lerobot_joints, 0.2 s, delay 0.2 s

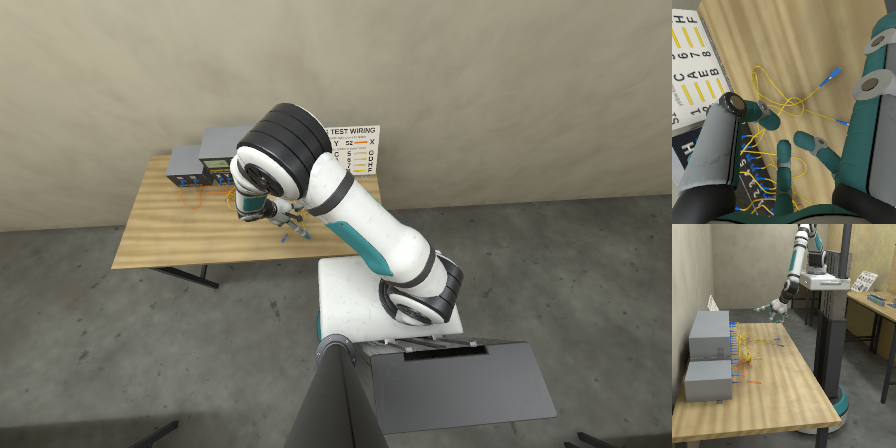R joints -56 46 108 -47 44 -4, 430 322 152, 36 -36 -86, -8 90 -42, 24, tips 0 -21 132, 113 -37 129, 11 16 132, -11 16 132, -110 -36 131. Torso joints 867. Base. Camera 2 185 950, 41 -3 -91, -8 -100 0
{"j1.pos": -56.0, "j2.pos": 45.6, "j3.pos": 107.7, "j4.pos": -46.9, "j5.pos": 43.7, "j6.pos": -3.8, "grip.pos": 15, "thumb_x.pos": 0.0, "thumb_y.pos": -20.6, "thumb_z.pos": 132.1, "index_x.pos": 113.2, "index_y.pos": -36.8, "index_z.pos": 128.8, "middle_x.pos": 11.4, "middle_y.pos": 15.9, "middle_z.pos": 132.1, "ring_x.pos": -11.4, "ring_y.pos": 15.6, "ring_z.pos": 132.2, "little_x.pos": -110.5, "little_y.pos": -35.8, "little_z.pos": 131.4, "t1.pos": 866.6, "forward.pos": 0.0, "left.pos": 0.0, "turn_left.pos": 0.0}

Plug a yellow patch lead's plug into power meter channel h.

{"j1.pos": -50.6, "j2.pos": 48.1, "j3.pos": 104.7, "j4.pos": -28.2, "j5.pos": 42.6, "j6.pos": 0.4, "grip.pos": 15, "thumb_x.pos": 0.0, "thumb_y.pos": -19.6, "thumb_z.pos": 132.1, "index_x.pos": 112.2, "index_y.pos": -36.8, "index_z.pos": 128.8, "middle_x.pos": 11.9, "middle_y.pos": 16.1, "middle_z.pos": 132.4, "ring_x.pos": -11.8, "ring_y.pos": 15.9, "ring_z.pos": 132.5, "little_x.pos": -113.3, "little_y.pos": -36.5, "little_z.pos": 128.5, "t1.pos": 866.6, "forward.pos": 0.0, "left.pos": 0.0, "turn_left.pos": 0.0}
